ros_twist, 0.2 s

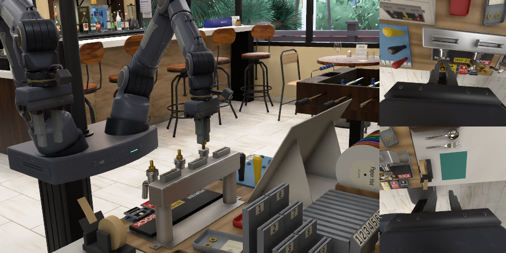R 431 -412 311, 0 0 -100, 0 -100 0, 30. L 477 68 198, 0 0 -100, 1 -100 0, 16. Base. Camera 1292 -952 579, -63 74 -25, 77 64 -4

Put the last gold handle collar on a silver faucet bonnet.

right_twist: {linear: {x: 0.000, y: 0.000, z: 0.000}, angular: {x: 0.00, y: 0.00, z: 0.00}}
right_gripper: {position: 0.030}
left_twist: {linear: {x: 0.001, y: 0.001, z: -0.055}, angular: {x: 0.00, y: 0.00, z: 0.00}}
left_gripper: {position: 0.000}
cmd_vel: {linear: {x: 0.000, y: 0.000}, angular: {z: 0.00}}
